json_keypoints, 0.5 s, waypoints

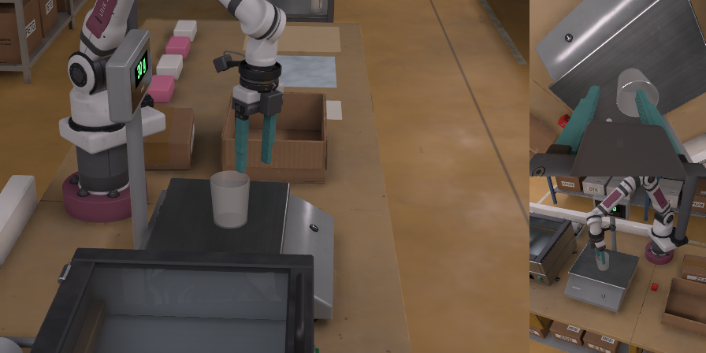R 389 60 1077, -5 -4 -100, 3 -100 4, 48. Camera 1400 -836 1726, -66 60 -45, 67 74 1
{"arm": {"points": [394.8, 65.2, 1196.9, 388.1, 94.4, 1075.8, 390.4, 26.0, 1078.6]}}

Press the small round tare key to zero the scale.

{"arm": {"points": [467.9, 180.8, 1153.0, 441.5, 165.8, 1036.5, 445.6, 146.4, 1039.8]}}
